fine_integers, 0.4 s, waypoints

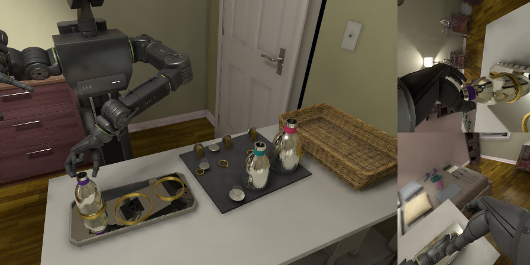R 443 -268 375, 55 57 -61, 44 -82 -37, 81, tips 13 -10 103, 18 89 104, 3 90 105, -11 90 102, -24 88 86. L 533 -164 152, 53 -30 -79, 50 87 0, 48, tips 12 -9 105, 19 -69 105, 5 -70 105, -9 -35 49, -18 -34 45. Base. Camera 1203 -150 673, -73 41 -55, 49 87 0
44340,-26816,37530,-23881,-3897,-9597,8060,1255,-1036,10329,1774,8899,10427,331,8963,10528,-1054,8991,10218,-2364,8786,8575,53253,-16390,15216,6415,24156,-2167,4788,1192,-908,10452,1947,-6940,10526,472,-6973,10546,-863,-3502,4937,-1847,-3395,4525,0,0,0

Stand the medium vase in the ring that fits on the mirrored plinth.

44317,-26761,37591,-23906,-3903,-9592,8060,1252,-1034,10329,1776,8898,10428,330,8961,10529,-1056,8989,10218,-2365,8784,8576,52893,-2229,20942,5043,24519,-1677,7852,1280,643,10447,1951,-8511,10544,522,-8424,10547,-862,-3393,5470,-1778,-3353,4942,11,1,0
